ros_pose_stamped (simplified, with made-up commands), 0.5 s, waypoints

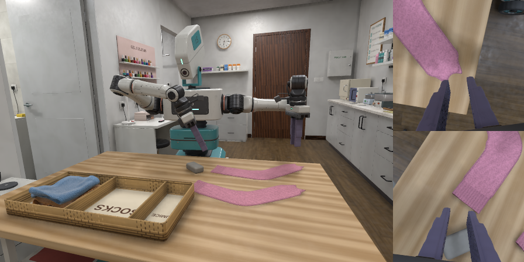R 386 113 880, -10 42 -90, 97 23 -1, 28. L 294 507 882, 0 0 -100, -97 -23 0, 29. Base. Camera 1335 279 1137, -96 -20 -19, -20 98 -3
right_pose: {position: {x: 0.3861, y: 0.1129, z: 0.8804}, orientation: {x: -0.605, y: -0.765, z: -0.135, w: 0.175}}
right_gripper: {position: 0.0284}
left_pose: {position: {x: 0.2936, y: 0.5068, z: 0.8822}, orientation: {x: -0.785, y: 0.619, z: 0.000, w: 0.001}}
left_gripper: {position: 0.0287}
base: {forward: 0.0000, left: 0.0000, turn_left: 0.000}

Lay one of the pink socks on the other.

right_pose: {position: {x: 0.3646, y: 0.1862, z: 0.8047}, orientation: {x: -0.608, y: -0.762, z: -0.158, w: 0.159}}
left_pose: {position: {x: 0.2975, y: 0.4872, z: 0.8020}, orientation: {x: -0.781, y: 0.624, z: -0.013, w: 0.017}}
